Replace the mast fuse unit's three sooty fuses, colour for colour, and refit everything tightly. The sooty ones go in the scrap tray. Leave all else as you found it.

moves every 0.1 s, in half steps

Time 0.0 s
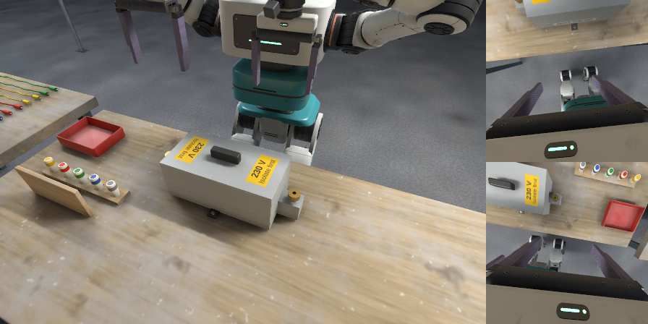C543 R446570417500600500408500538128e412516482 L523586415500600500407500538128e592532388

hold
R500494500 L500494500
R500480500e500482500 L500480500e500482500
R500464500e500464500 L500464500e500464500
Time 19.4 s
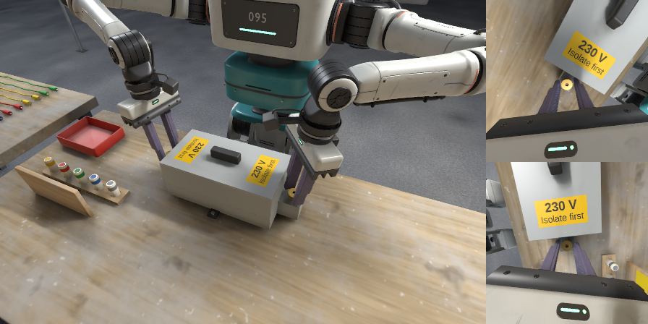C543 R450615381510599495437503423034e399532443 L524615348490599505474492596034e605546356

hold
R500500500500498500488 L500500500499498498488
R500500500
L500500500500500500500
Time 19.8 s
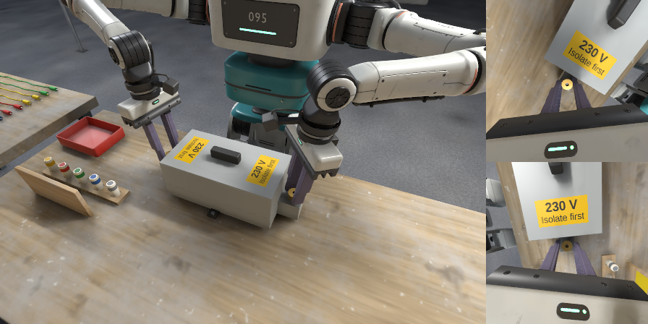C543 R450615381510599495437503422033e399532443 L524615347490599504473493596028e605546356

hold
hold
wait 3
R500500500497458502500e500498500 L500500500504456500500e501492502
R500500500490414503500 L500500500510412497500
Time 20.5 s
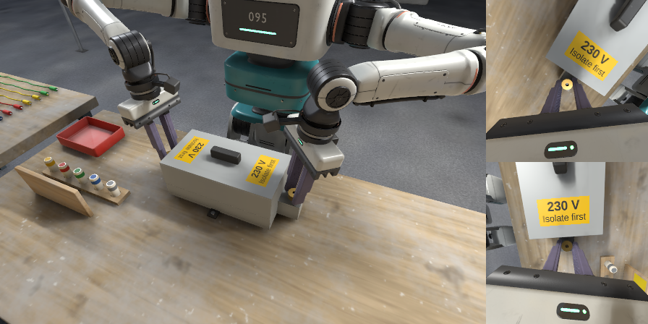C543 R450615381510599496447502415027e399532443 L524615347490599503461493592027e605545357

R500500500489396504500 L500500500511396496500
R500500500490396506500 L500500500512396497500
R500498500487396505500 L498500501512396497500e503496501
R500498500487394505500 L498500501512396497500
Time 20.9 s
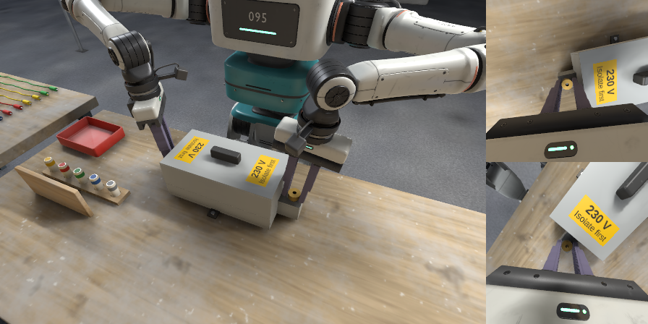C543 R450615381510599497513496401027e398535443 L525615347491599503412490546028e605544356

R500500500489394504500 L498500501512396497500
R500500500488396503500 L498500501510396497500e501492502
R500500500488396503500e495506507 L498500501510394497500
R500500500488396503500 L498498501510394497500
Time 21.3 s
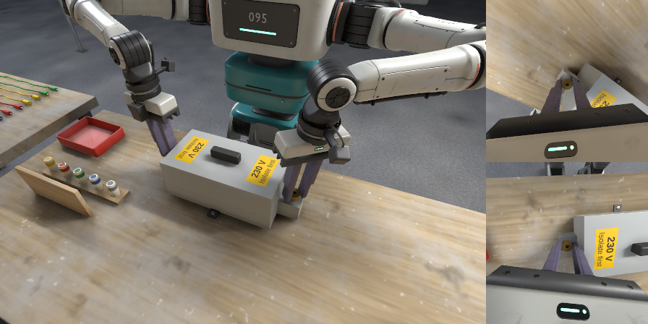C543 R450615381509600496585490449028e398537443 L525615347491599504409493459027e605543356

R502500499488396503500 L498498501510396497500
R502500499490396503500 L498500501510396497500
R502500499490396503500 L498498501511396496500
R502500499489394504500e498506501 L498498501511396496500e498492501
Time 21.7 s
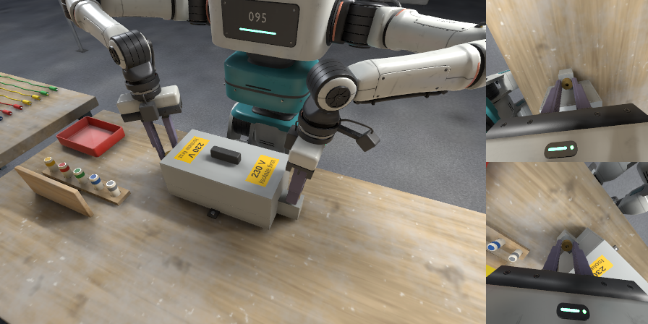C543 R450615382509600496598491515027e397540443 L525615347491599504456499410027e605543357

R502500499489394504500 L498498501511396496500
R502500499490396503500 L497498499510396497500
R502500499490396503500 L497498499511394496500
R502500499489396504500e498504501 L497500499511394496500e500492500
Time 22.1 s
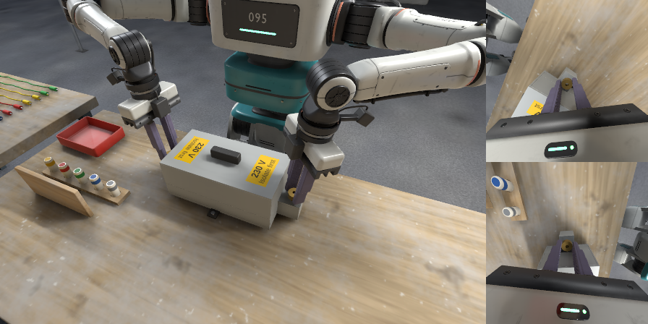C543 R450615381509599496550499586027e397542443 L525615348491600504542508410027e605542357

R502500499489396504500 L497500499511396498500
R500500500489394504500 L497500499511396498500
R500498500489394504500 L497500499511396498500
R500498500489396504500 L497500499510396497500e501492502
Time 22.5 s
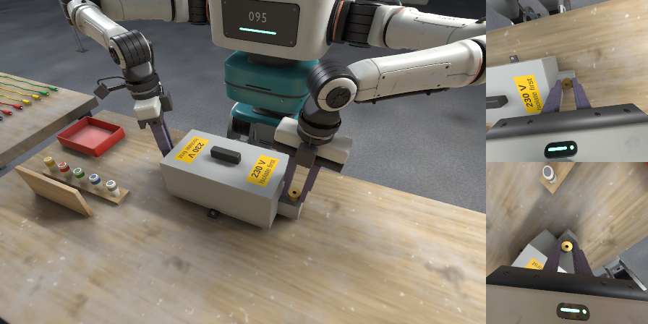C543 R450615381509599496474506596027e396543443 L525615348491599505594511467027e605541357

R502500499489396504500e498502504 L497500499510394497500
R502500499489396504500 L497500499510394497500
R502500499489396504500 L497500499510396497500
R502500499490394503500 L499500498510396497500
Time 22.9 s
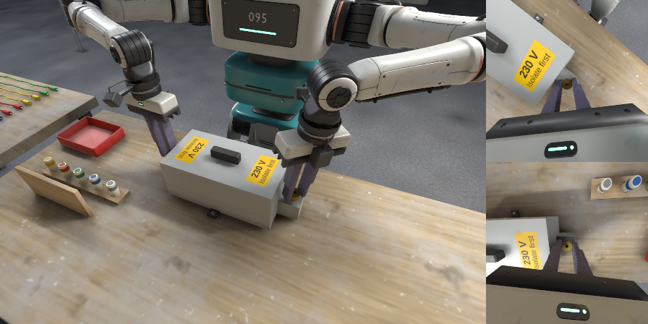C543 R450615381509599495413510549027e396544443 L525615348490599505590507544026e605539357

R500500500490394503500 L499498498510396497500e501492502
R502500499489396504500 L499498498509396495500
R502500499489396504500e498502504 L499498498510396494500
R500500500490402503510 L499500498510402497510e497488502
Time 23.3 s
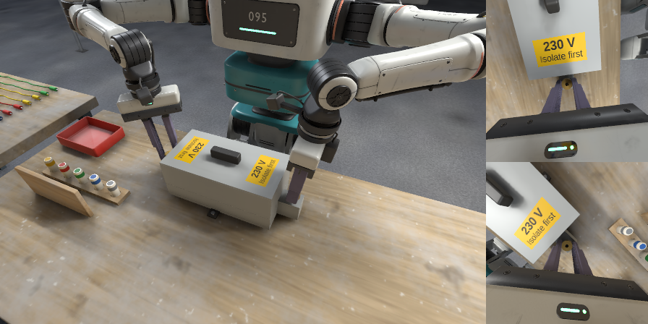C543 R450615381509599495404508472026e396545443 L524615348490599504532499595026e605538357

R500500500494440501508 L500500500506438499508
R500500500498480501500
R500500500500496500500
L500500500502500499500
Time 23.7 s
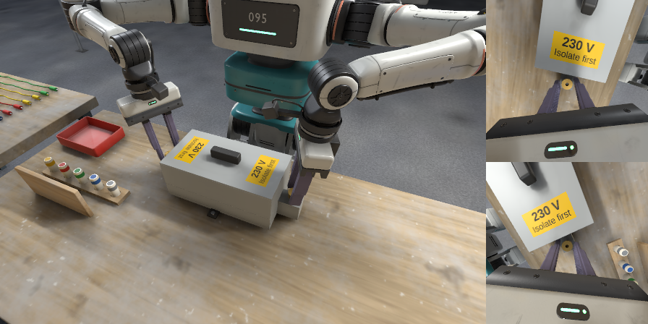C543 R450615381510599495416506446034e396546443 L524615347489599504505497600033e605536358

hold
hold
hold
R498484501 L502484499
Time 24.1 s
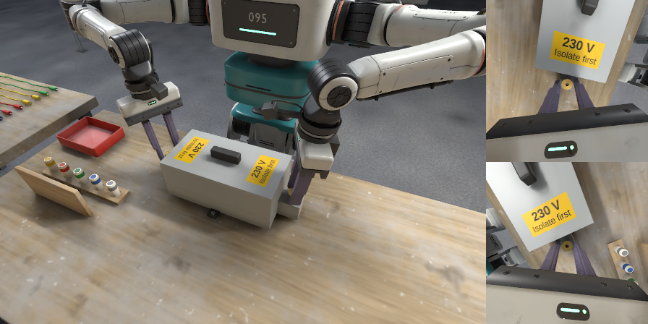C543 R450615381510599495416506446034e396546443 L525615348490599504505496600034e604536357

R497472502500508500500 L503470498500508500500
R498478501503544498500 L502478499497544502500
R500492500509584495500 L500494500493582504500
R499500498511602496500e502486499 L500500500490600503500
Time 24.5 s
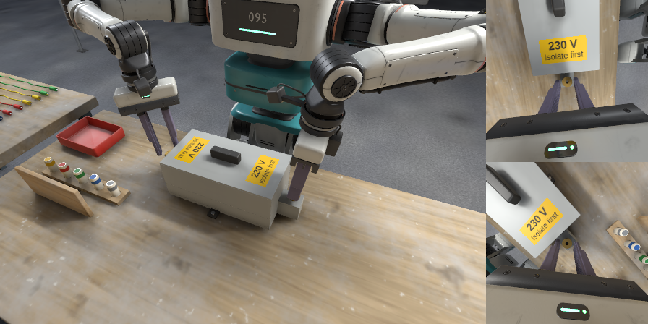C543 R449611382510599495403509477034e396544444 L525611347490599505536499593034e605536358

R500502500511604496500 L500500500489604504500
R500500500510604494500 L500500500490606506500
R500500500510604494500 L500502500490604506500
R500500500510604494500 L500500500490604506500e503504501
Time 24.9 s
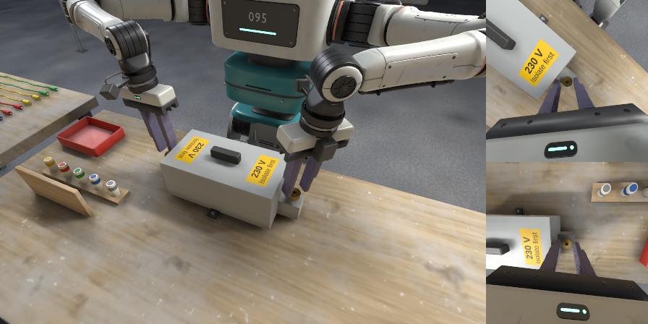C543 R449611381510599495421511561034e396542444 L525611347490599505595508530034e605539357

R500500500511604496500 L500500500489604504500
R500500500511604496500e503484498 L500500500489604504500
R500500500510604494500 L500500500491604505500
R500498500509606495500 L502500499491604505500
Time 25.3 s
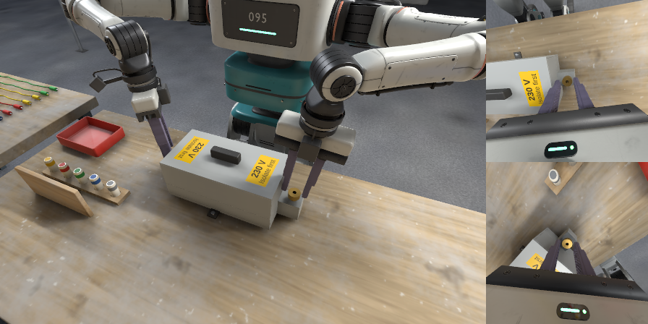C543 R449611381510599495488506599034e397539444 L525611347490599505588511454034e605540357

R501500502510606494500 L500500500489604504500e500500500
R500500500510604494500 L500500500489606504500
R500500500511604496500 L500500500490606506500
R500500500511604496500e503486498 L500502500491604505500
